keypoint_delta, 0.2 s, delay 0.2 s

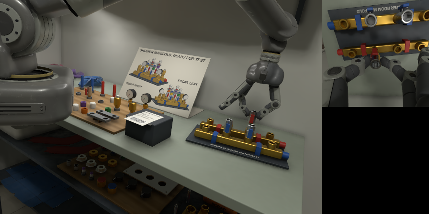R 352 209 733, -3 100 0, -86 -3 52, 18, tips 0 -22 175, 30 104 173, 0 20 177, -30 104 173. Camera 330, 3 30 95, 99 -12 0

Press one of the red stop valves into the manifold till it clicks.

R500510500487499509511500491t500519492i500505496m500471488r500505496
